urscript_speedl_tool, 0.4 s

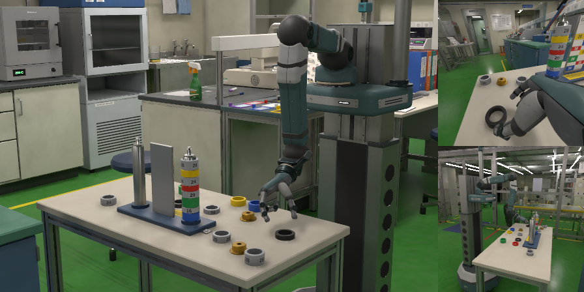R 160 545 1547, 19 71 -68, -96 0 -27, 43, tips 15 6 125, 15 85 125, 7 43 74. Base. Camera 593, 0 22 98, 100 1 0

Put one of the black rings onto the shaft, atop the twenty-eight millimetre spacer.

speedl(in_tool([0.001, -0.003, 0.101, 0.07, 0.00, -0.07]), a=5)
rq_move(164)
set_thumb([0.000, 0.006, 0.000])
set_index([0.000, -0.014, 0.000])
set_middle([0.000, 0.000, 0.000])
set_base([0.000, 0.000, 0.000])
